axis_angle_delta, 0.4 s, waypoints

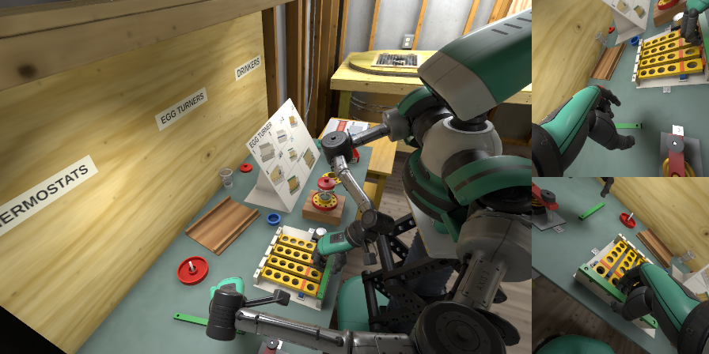R 332 163 55, 1 6 -100, 99 -12 0, 19, tips 16 29 124, 21 63 124, 4 62 125, -13 61 121, -28 60 110. L 547 341 115, -1 0 -100, -35 94 1, 46, tips 15 -5 124, 15 -88 125, 6 -44 74, -10 -40 66, -22 -39 59. Base. Camera 397 648 754, 16 -79 -60, -99 -15 -7

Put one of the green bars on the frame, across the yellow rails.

right position: 0.0 -0.1 1.5; rotation: -0.95 0.30 -0.01 0.5; gripper: 2.0; thumb: 0.0 0.1 0.1; index: 0.1 0.2 0.1; middle: 0.0 0.0 0.0; ring: 0.0 0.1 0.0; little: 0.0 -0.1 0.0
left position: 0.0 0.0 -0.1; gripper: 4.6; thumb: 0.0 0.0 0.0; index: 0.0 0.0 0.0; middle: 0.0 0.0 -0.1; ring: 0.0 0.0 -0.1; little: 0.1 0.0 -0.1
base: 0.0 0.0 0.0
